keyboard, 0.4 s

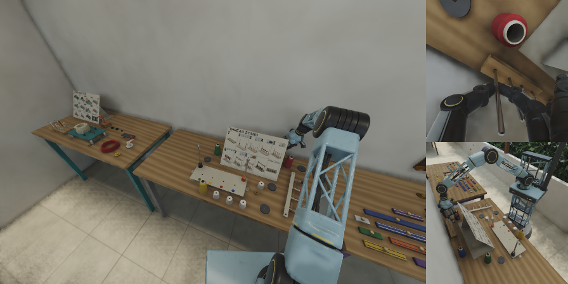R 569 741 827, -12 97 21, -98 -8 -20, 2, tips 0 -14 175, 30 112 168, 0 11 177, -30 110 169. Base. Camera 827, 0 64 77, 100 0 0

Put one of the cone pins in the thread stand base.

> d3 r64 s3 e3 x2 index 0 -6 3 ring 0 -2 2
